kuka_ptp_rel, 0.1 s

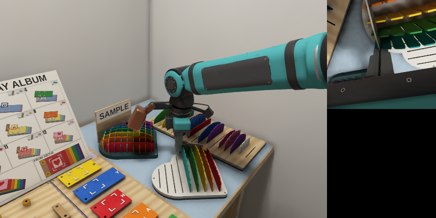R joints -37 3 109 0 68 -55, 544 367 31, 0 0 -100, -100 -4 0, 1. Base. Camera -108 450 482, 90 -4 -44, -3 -100 3

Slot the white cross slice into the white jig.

GRIP(0.0)
